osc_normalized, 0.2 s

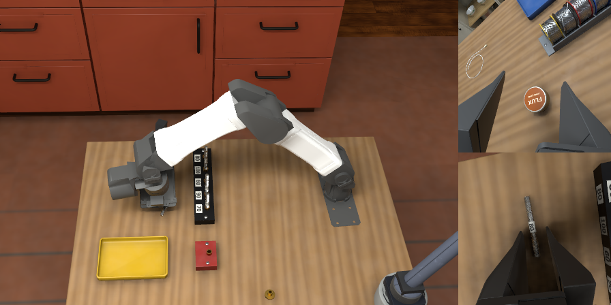R 488 -385 18, -3 -49 -87, -100 3 2, 30. L 286 300 111, 82 -11 -57, -49 -64 -59, 75. Camera 461 502 1129, -10 -64 -76, -99 11 4

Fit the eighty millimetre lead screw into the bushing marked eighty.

[0.004, 0.000, -0.024, 0.001, -0.009, 0.002, 0.19, 0.000, 0.000, 0.000, 0.000, 0.000, 0.000, -1.00]
